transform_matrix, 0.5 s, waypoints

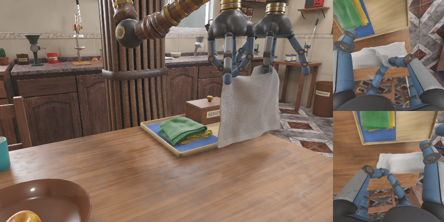R 625 -131 283, 7 4 -100, 86 50 9, 1, tips 0 -12 175, 116 0 177, -1 9 174, -115 0 177. L 654 43 284, 4 -11 -99, -34 93 -11, 4, tips 0 13 176, 116 0 177, 1 -10 174, -116 0 177. Base. Camera 1039 -749 389, -72 62 -30, 65 76 0
right matrix: -0.506 0.860 0.073 0.625 0.863 0.504 0.044 -0.131 0.002 0.085 -0.996 0.283; gripper: 0.001; thumb: 0.000 -0.012 0.175; index: 0.116 0.000 0.177; middle: -0.001 0.009 0.174; ring: -0.115 0.000 0.177
left matrix: -0.940 -0.339 0.041 0.654 -0.341 0.934 -0.107 0.043 -0.002 -0.114 -0.993 0.284; gripper: 0.004; thumb: 0.000 0.013 0.176; index: 0.116 0.000 0.177; middle: 0.001 -0.010 0.174; ring: -0.116 0.000 0.177
base: 0.000 0.000 0.000

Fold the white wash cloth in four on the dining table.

right matrix: -0.542 0.837 0.074 0.616 0.840 0.540 0.051 -0.167 0.003 0.090 -0.996 0.297; gripper: 0.000; thumb: 0.000 -0.006 0.172; index: 0.117 0.000 0.177; middle: 0.000 0.001 0.169; ring: -0.116 0.000 0.177
left matrix: -0.922 -0.384 0.045 0.637 -0.387 0.916 -0.108 0.009 0.001 -0.117 -0.993 0.297; gripper: 0.000; thumb: 0.000 0.008 0.172; index: 0.116 0.000 0.176; middle: 0.000 -0.002 0.169; ring: -0.116 0.000 0.176
